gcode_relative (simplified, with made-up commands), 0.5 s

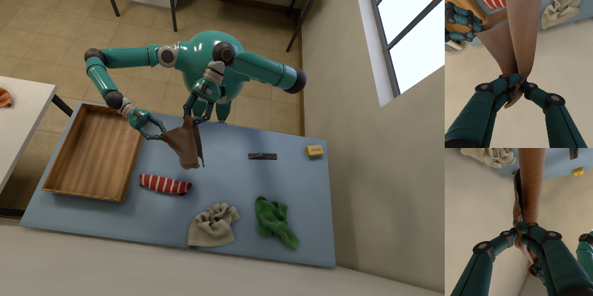R 534 -148 351, 45 88 -18, -89 45 0, 0, tips 0 -7 146, 12 4 147, -12 4 148. L 537 -19 511, 75 -30 -59, 38 93 0, 0, tips 0 7 146, 12 -5 147, -12 -4 147. Base. Camera 864 63 1117, -38 5 -92, -12 99 10

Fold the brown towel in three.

T1 G91 G1 X-18.7 Y-31.9 Z17.8 A-2.5 B1.1 C8.0 S0.0
T2 G91 G1 X-13.8 Y3.3 Z-13.8 A0.1 B-0.5 C-13.8 S0.0
